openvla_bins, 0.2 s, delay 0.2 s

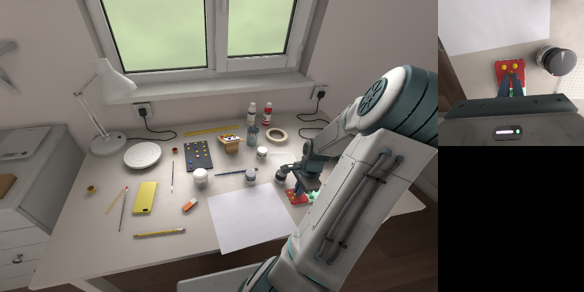R 307 178 757, 0 74 67, -19 -66 72, 6. Base. Head -11 42. Camera 1422, 0 -74 -67

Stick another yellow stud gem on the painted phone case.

128 130 130 128 128 128 0 128 128 128 128 128
